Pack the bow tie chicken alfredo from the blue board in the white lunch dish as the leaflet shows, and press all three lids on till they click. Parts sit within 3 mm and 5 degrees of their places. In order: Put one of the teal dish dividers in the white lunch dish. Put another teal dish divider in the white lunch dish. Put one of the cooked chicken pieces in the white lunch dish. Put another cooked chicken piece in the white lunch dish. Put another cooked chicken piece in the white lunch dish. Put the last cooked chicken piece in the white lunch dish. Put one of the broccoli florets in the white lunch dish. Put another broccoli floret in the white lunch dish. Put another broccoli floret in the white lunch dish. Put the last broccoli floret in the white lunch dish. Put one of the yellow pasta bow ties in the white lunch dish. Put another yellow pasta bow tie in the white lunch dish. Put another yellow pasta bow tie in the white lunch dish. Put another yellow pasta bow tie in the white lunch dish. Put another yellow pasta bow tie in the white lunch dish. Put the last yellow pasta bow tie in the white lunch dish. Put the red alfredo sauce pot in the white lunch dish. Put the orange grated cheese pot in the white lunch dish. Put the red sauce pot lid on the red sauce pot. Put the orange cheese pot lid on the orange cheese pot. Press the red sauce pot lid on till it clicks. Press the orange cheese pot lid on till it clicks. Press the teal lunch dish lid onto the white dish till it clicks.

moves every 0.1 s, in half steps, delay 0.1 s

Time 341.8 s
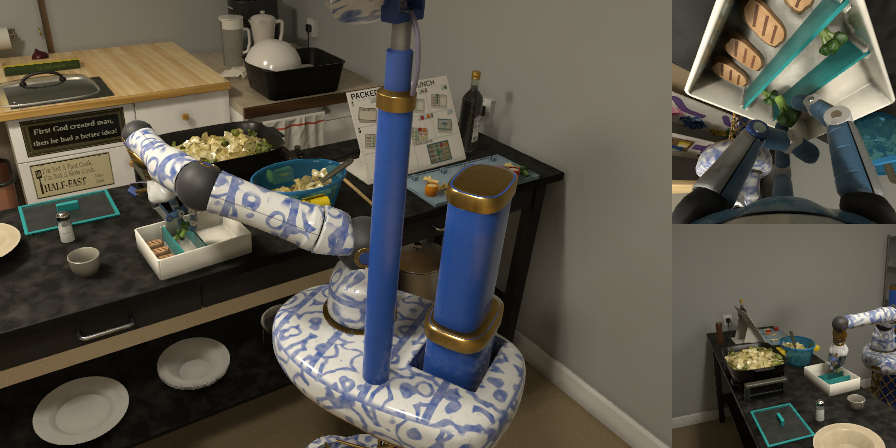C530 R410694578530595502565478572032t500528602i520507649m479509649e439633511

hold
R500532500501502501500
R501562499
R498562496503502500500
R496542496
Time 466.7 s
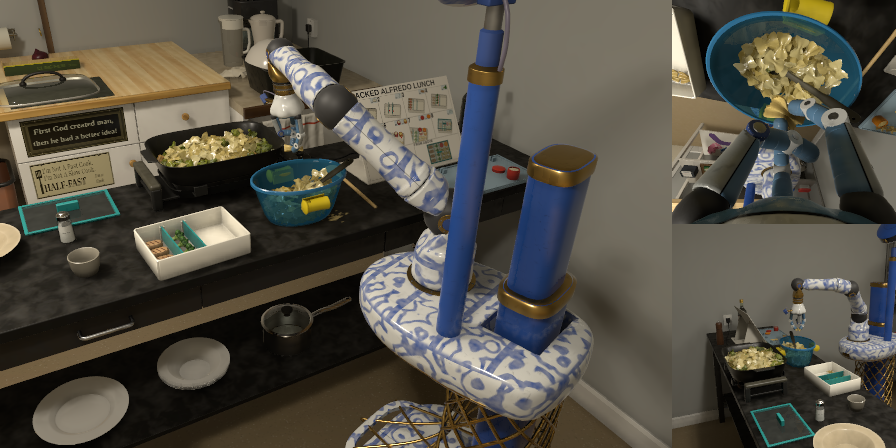C530 R466661626509600503594491534023t500528603i514507647m485504648e497609550

B502536547
B502529538
B501520527
B501512516
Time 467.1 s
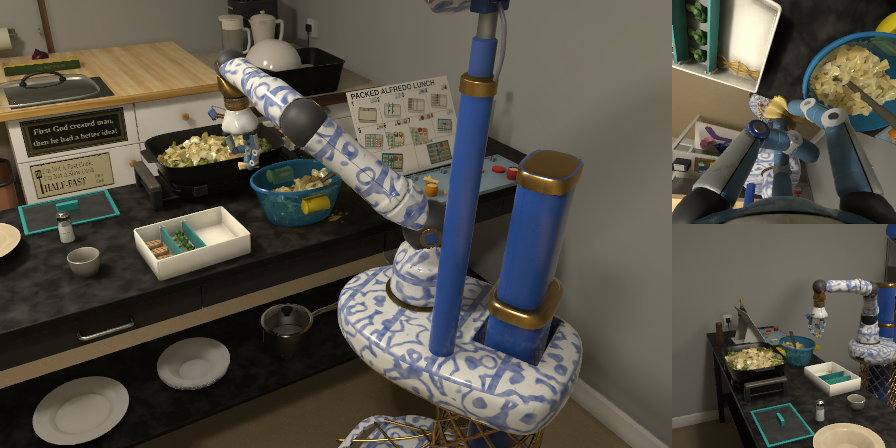C530 R444661600508600504588491546024t500529603i514507647m485504648e486609531

hold
hold
hold
hold
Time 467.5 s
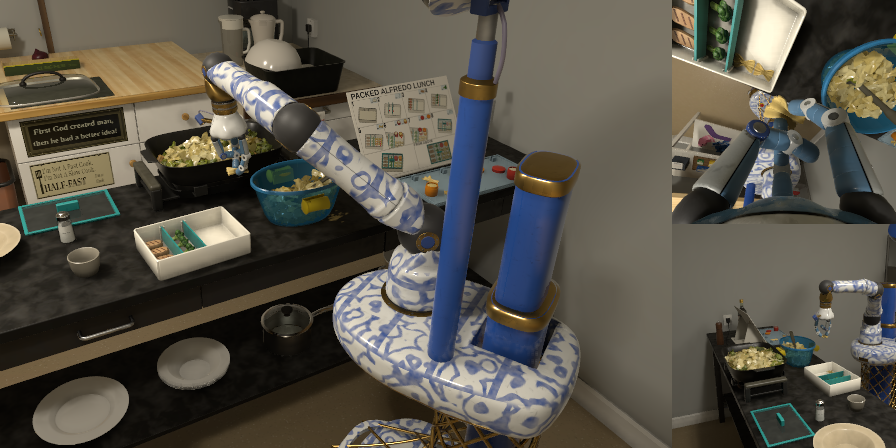C530 R442661597508600504587491548023t500528603i514507647m485504648e485609530

R489534497496496499500
R479568496490492496500
R472592495486488495500
R470598494484486493500
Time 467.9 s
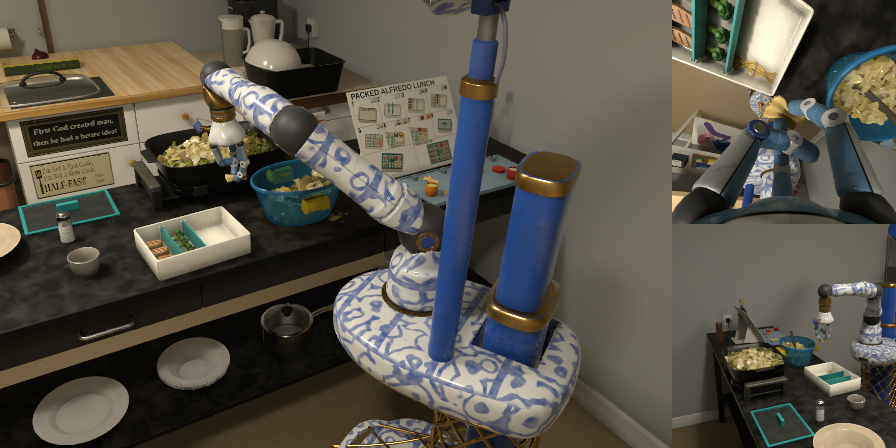C530 R438673596511599498585492553024t500529603i514507647m485504648e481615533

R469602492483484492500
R469596492484486493500
R476578493489490495500
R484554496493494499500
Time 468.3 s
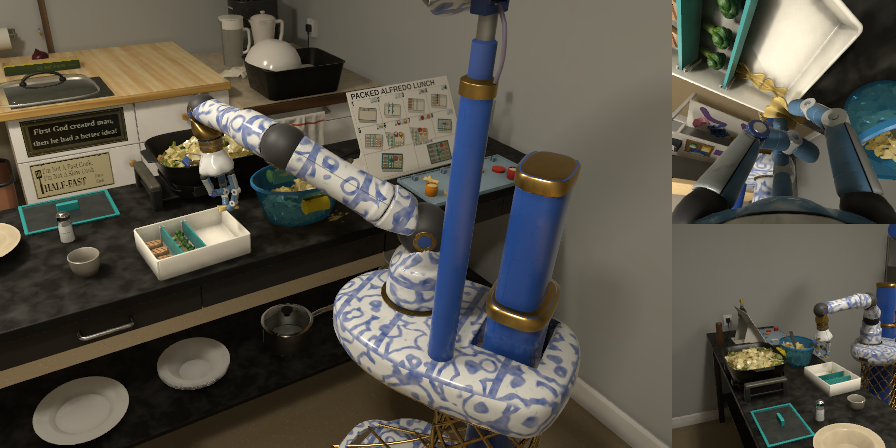C530 R432693594518598489578493562023t500528603i514507647m485504648e476628541

R491528497e490522504
R497508500
hold
hold
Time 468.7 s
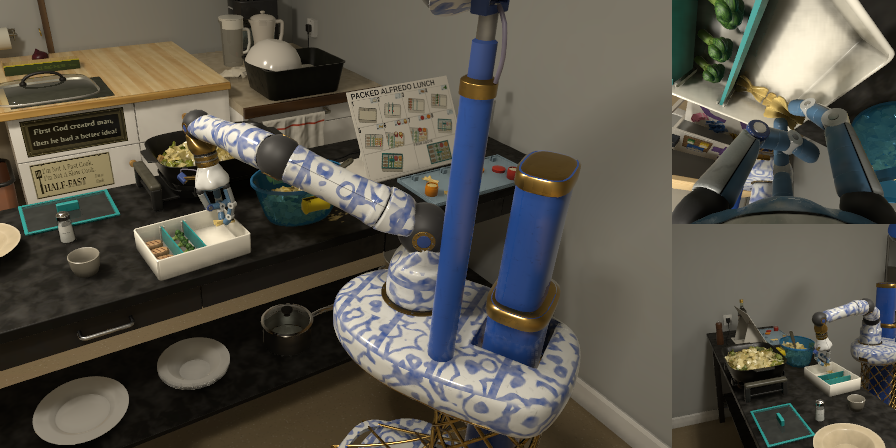C530 R431697594517598488578494563024t500529603i514507647m485504648e475630541

hold
hold
hold
R501526501
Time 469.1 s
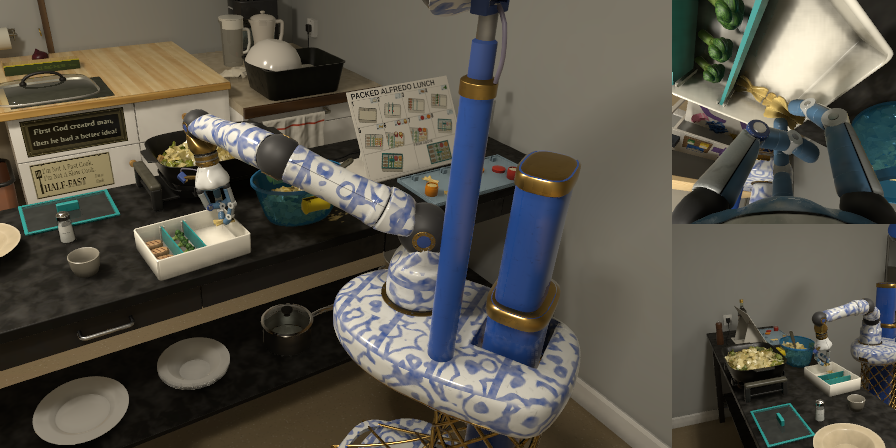C530 R431697594517598488578494562023t500528603i514507647m485504648e475630541

R503550500503498500500
R503558500
R503550500
R501536501
